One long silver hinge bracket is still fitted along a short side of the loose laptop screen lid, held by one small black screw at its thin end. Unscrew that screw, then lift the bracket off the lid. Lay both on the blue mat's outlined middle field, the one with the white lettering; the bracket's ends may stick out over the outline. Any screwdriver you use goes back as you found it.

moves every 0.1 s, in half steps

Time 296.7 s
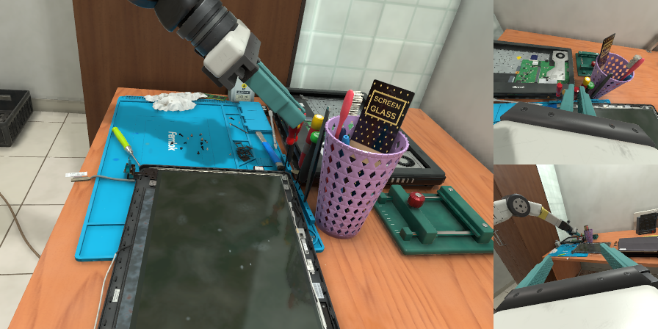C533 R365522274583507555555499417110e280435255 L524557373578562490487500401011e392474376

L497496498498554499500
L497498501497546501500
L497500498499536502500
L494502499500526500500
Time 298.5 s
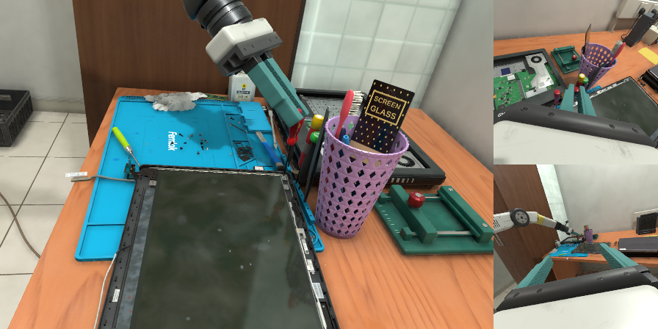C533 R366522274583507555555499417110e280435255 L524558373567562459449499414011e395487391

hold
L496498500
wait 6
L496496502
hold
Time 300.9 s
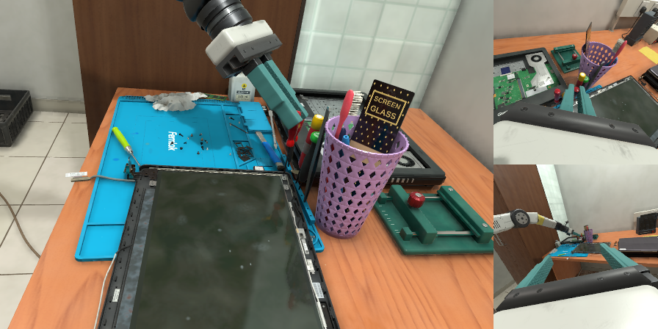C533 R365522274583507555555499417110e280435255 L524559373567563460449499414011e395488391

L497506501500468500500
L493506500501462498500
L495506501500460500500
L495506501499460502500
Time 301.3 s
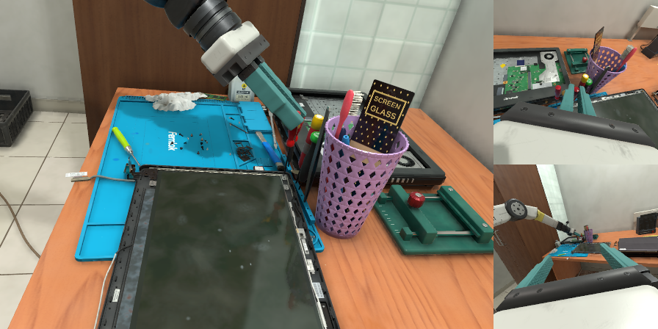C533 R365522274583507555555499417110e280435255 L524559373576562479474500404011e393477385

L495508501499462502500
L495510501499460502500
L493510503499460502500
L493510503499460502500
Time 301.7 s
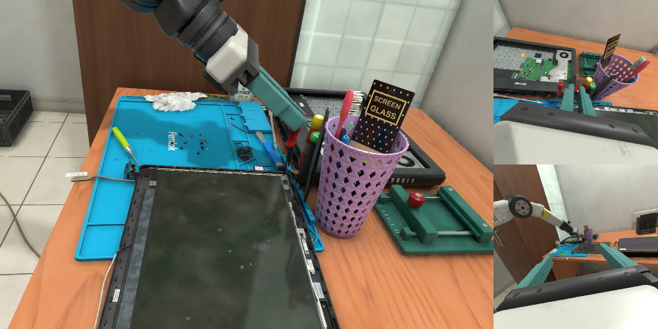C533 R365522274583507555555499417110e280435255 L524559374578562501502500400011e392477366

L493510503499460502500e484578387
L493508503500460500500
L495508504500458500500
L496506502500458500500
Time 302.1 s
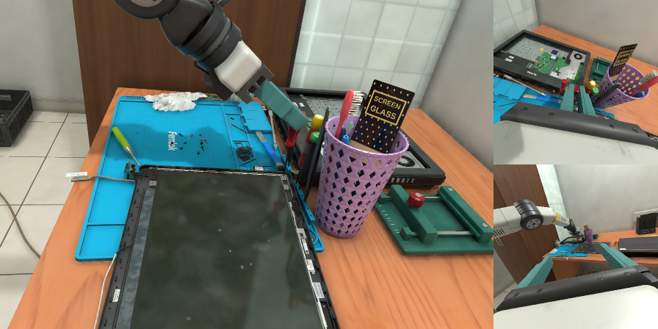C533 R365522274583507555555500417110e280435255 L524559374574563523530499405011e389493347

L496506500501460498500
L496498500501474498500
L495490501499492497500
L496486502498514499500
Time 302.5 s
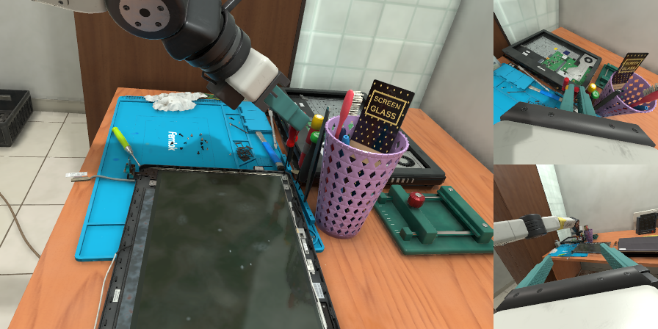C533 R365522274583507555555500417110e280435255 L524558374569562537548499412011e389503348

L497488498500530500500
L497494501500536500500
L497500501500536500500
L495500501500538500500
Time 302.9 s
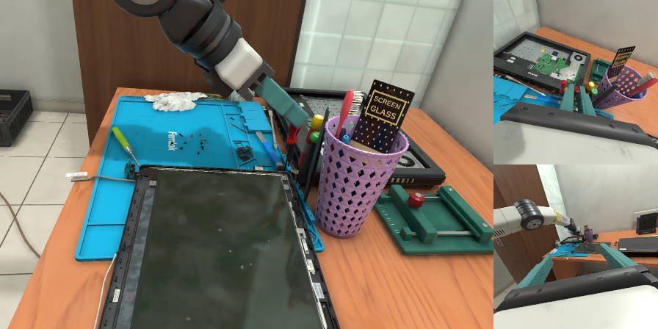C533 R365522274583507555555499417110e280435255 L524557374576562519525499403011e389489348

L496500500499538502500
L498496496499538502500
L497496493500540500500e514468612
L497494493500542500500e511488605
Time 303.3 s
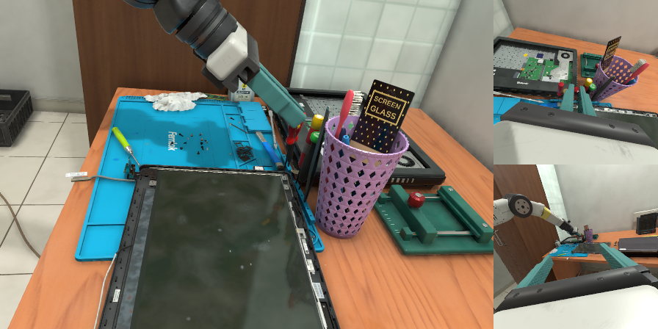C533 R365522274583507555555499417110e280435255 L524558373578562498497500400011e392475370

L498496496499548502500e511514601
L498496499497554501500e510538588
L496498500498550499500
L496500500498540499500
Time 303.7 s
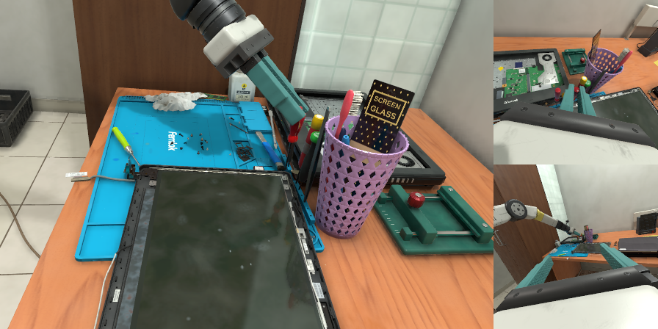C533 R365521274583507555555499417110e280435255 L524557373572563470462500407011e394479388

L495502497500528500500
L494502499500518500500
hold
L496502500500504500500
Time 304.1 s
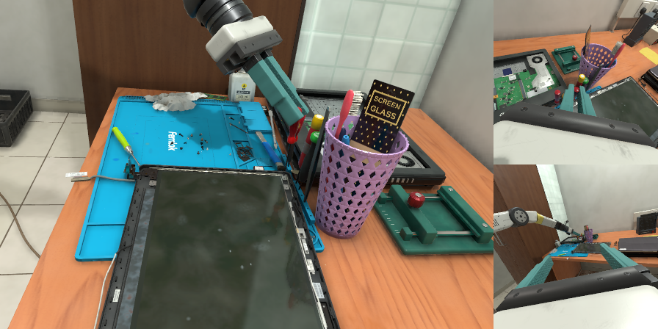C533 R366522275583507555555499417110e280435255 L524557373567562460449500414011e394486392

L496502500500502500500
hold
hold
L496498500
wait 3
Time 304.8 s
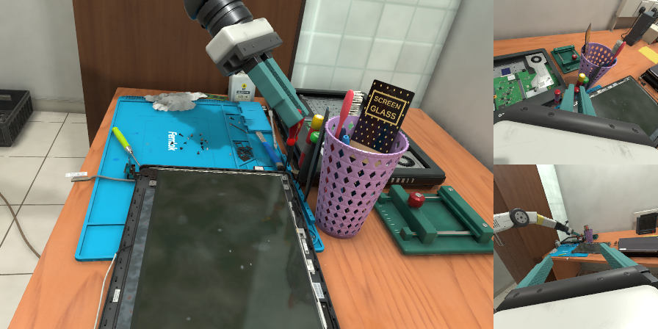C533 R366522274583507555555499417110e280435255 L524558373567563460449499414011e395488392

L494496499
hold
L494498499
L496500500
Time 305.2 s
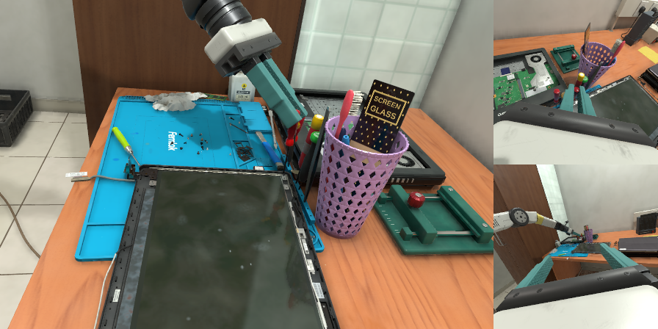C533 R366522274583507555555499417110e280435255 L523558372567563460449499414011e395487392

L497502501
L496504500
L496504500
L497506501499498502500
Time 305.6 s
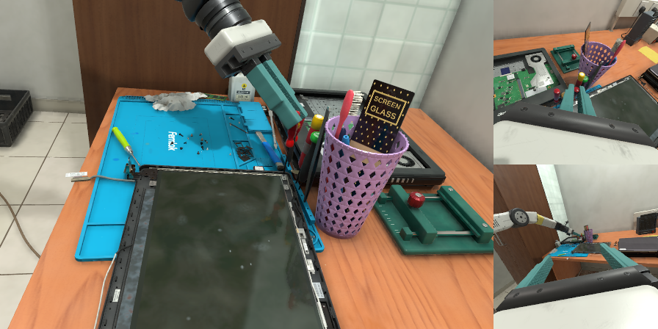C533 R365521274583507555555499417110e280435255 L524559373567562460449499414011e395487392

L499508502499492502500
L497508501500484500500
L496508500501476498500
L496508500500470500500
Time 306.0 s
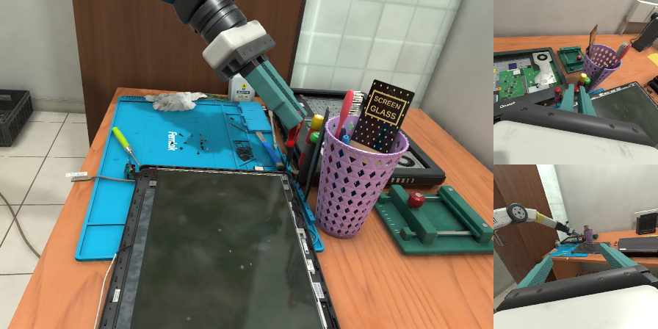C533 R365522274583507555555499417110e280435255 L524559373572562469461499408011e394482390

L496508502499468502500
L496508502499468502500
L496508502499470502500
L495508501499472502500
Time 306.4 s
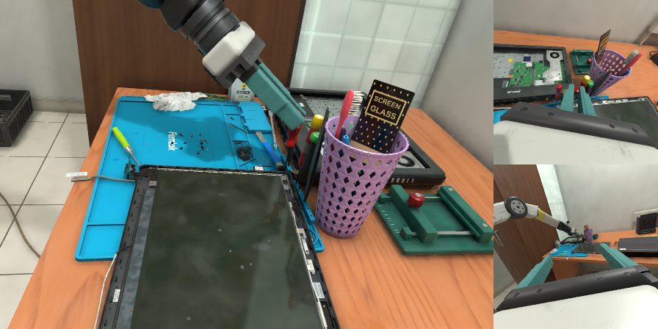C533 R365522274583507555555499417110e280435255 L524559373577562486483499401011e393476383

L495510501499476502500
L493508500500480500500
L495508501500488500500
L495508501
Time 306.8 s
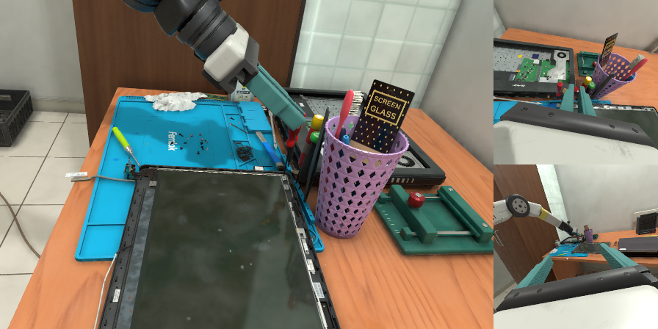C533 R365522274583507555555499417110e280435255 L524559373578562495494499400011e392475375

L495508501499498502500
hold
hold
hold
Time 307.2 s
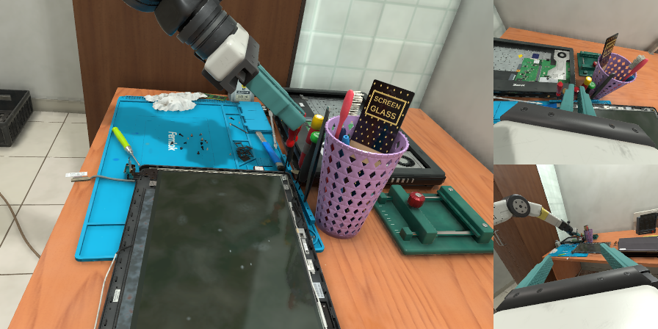C533 R365522274583507555555499417110e280435255 L524559373578562495494499400011e392475374

L495510501499506502500
L495508501499516502500
L495508501499524502500
L493508500500528500500
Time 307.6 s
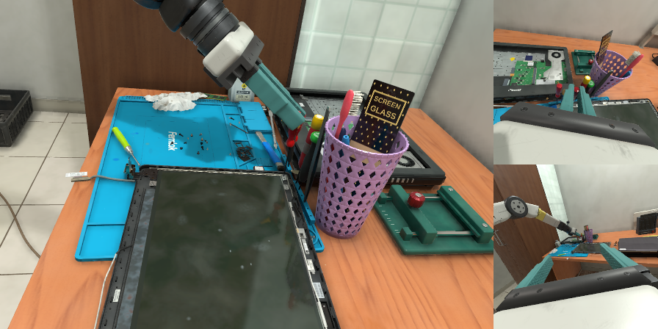C533 R365522274583507555555499417110e280435255 L524559373577562484481499402011e393476382

L493508500500532500500
L494508499502534501500
L494508499502534501500
L494508499502528501500
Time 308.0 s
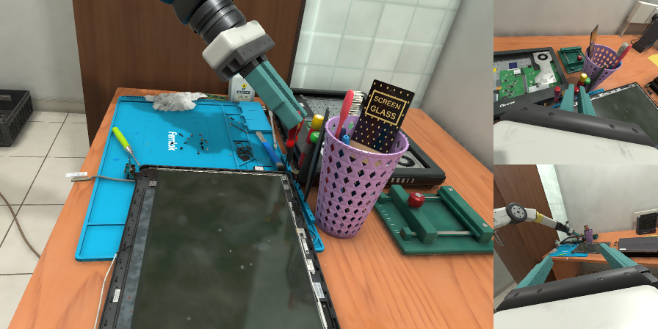C533 R365522274583507555555499417110e280435255 L524559373571562466457499410011e394481391

L496508500502522501500
L496508500502516501500
hold
hold
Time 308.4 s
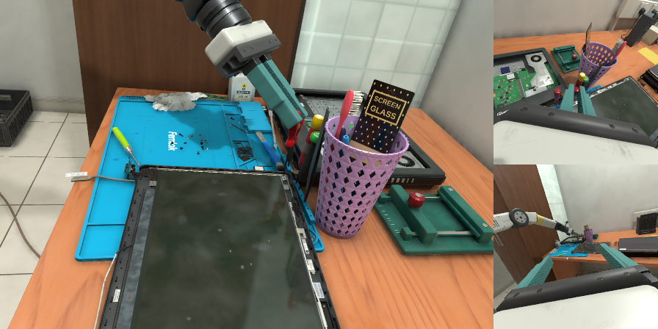C533 R365522274583507555555499417110e280435255 L524559373567562459449498414011e395488394

hold
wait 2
L496502500
L497498501
L497494501
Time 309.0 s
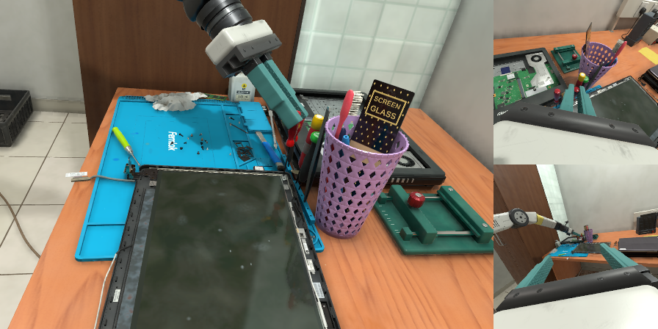C533 R366522274583507555555499417110e280435255 L524558373567563460449499414011e395488393

L496490500
L496490500
hold
hold
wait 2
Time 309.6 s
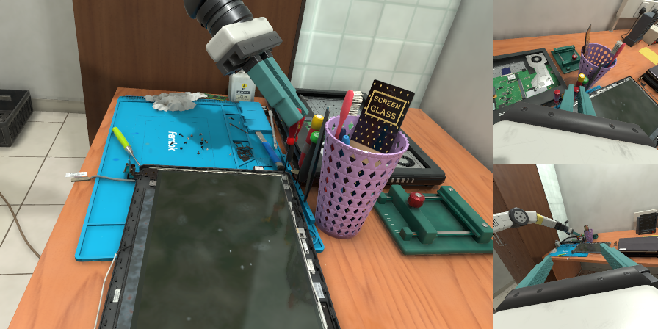C533 R366522274583507555555499417110e280435255 L524558373567563460449499414011e394487393

L497498501500502500500
L497500501
L496504500
L496504500
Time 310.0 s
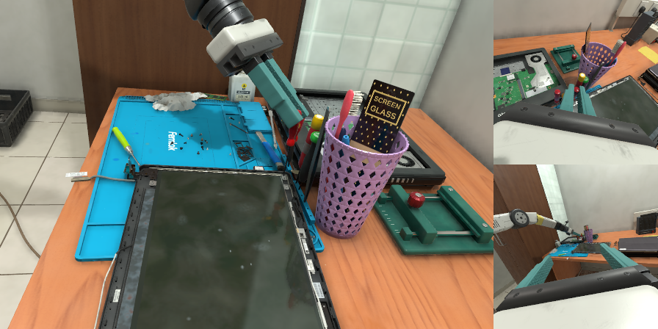C533 R366522274583507555555499417110e280435255 L524558373566563459448499414011e395489393

L496504500500498500500
L496506500500494500500
L496506500500486500500
L496506500500476500500e497464475
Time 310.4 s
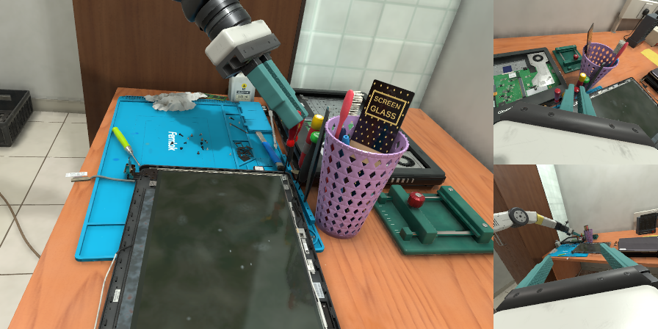C533 R365521274583507555555499417110e280435255 L524559373569562463453499412011e394485393

L495506501500470500500e496462465
L495506501500466500500e496468460
L495508501499464502500e497478451
L493508500499462502500e496488437
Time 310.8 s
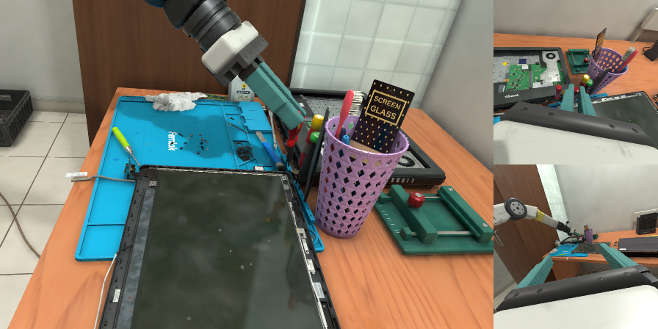C533 R365522274583507555555499417110e280435255 L524559373576562481476499403011e393476385

L493510500499462502500e496500418
L492510502499462502500e495516396
L492512502499464502500e492536383
L493510503499466502500e489554383
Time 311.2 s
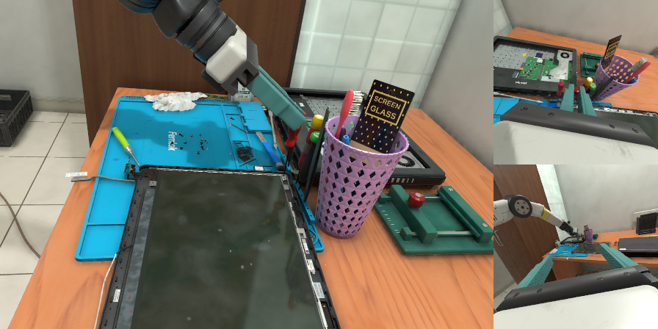C533 R365522274583507555555499417110e280435255 L524558374579562502503499400011e392477366

L493510503499472502500e488562404
L493508500500478500500
hold
hold
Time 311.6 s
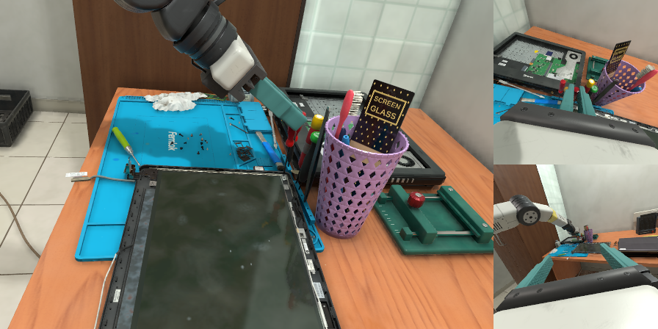C533 R365522274583507555555500417110e280435255 L524558374578562514518499402011e389485351

L496506500499498502500
hold
hold
hold
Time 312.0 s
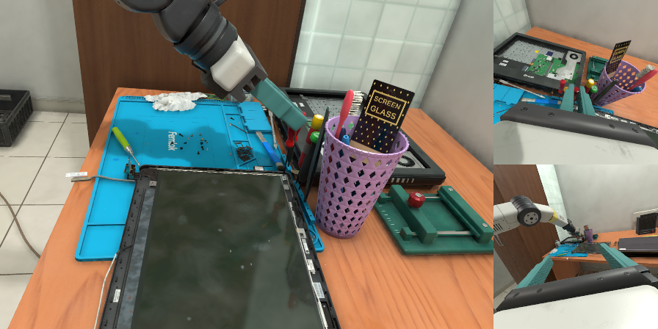C533 R365522274583507555555499417110e280435255 L524558374577562514518500402011e389486351

hold
hold
hold
hold
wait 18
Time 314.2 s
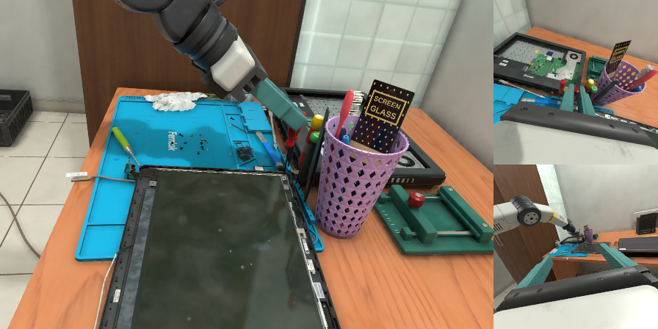C533 R365522274583507555555499417110e280435255 L524558374577562514518500402011e389486351

hold
hold
hold
hold
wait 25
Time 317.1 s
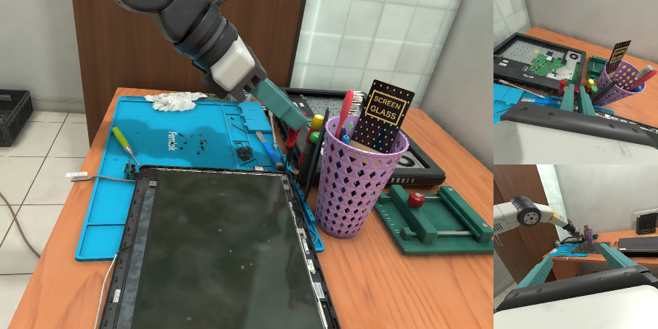C533 R365522274583507555555499417110e280435255 L524558374577562514518500402011e389486351

hold
L495508501497492501500
L495508501497486501500
L496508500499482502500
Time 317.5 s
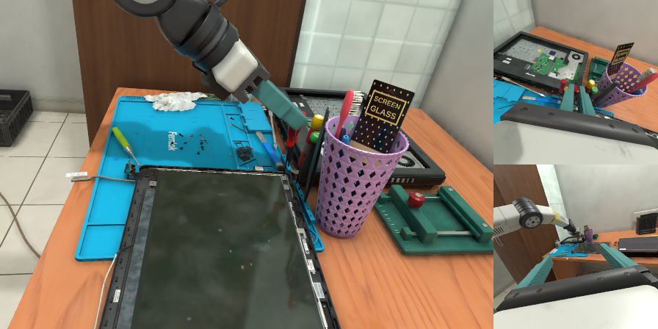C533 R365522274583507555555499417110e280435255 L524558374576562519525499403011e389489348

L496508500499478502500
L496508500499476502500
L495508501498476499500
L495508501498478499500
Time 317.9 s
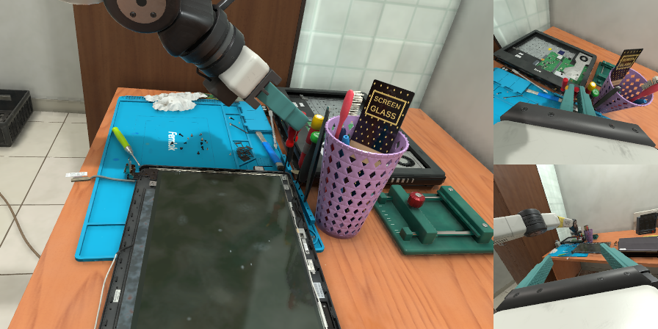C533 R365522274583507555555499417110e280435255 L524558374572562531541499409011e388500345

L496508502497480501500
L496508502497484501500
L495508501498490499500
L496508500500494500500
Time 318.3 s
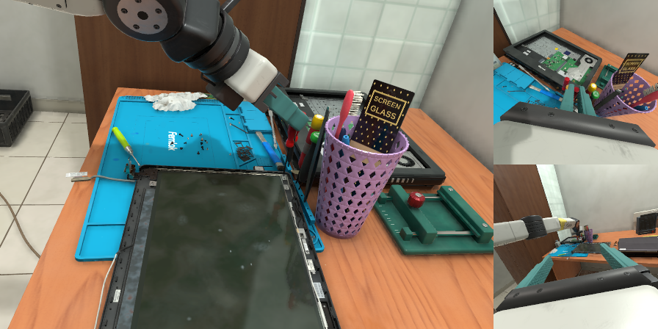C533 R365521274583507555555499417110e280435255 L524558374569562538549499413011e389505348

hold
hold
L495508501
hold
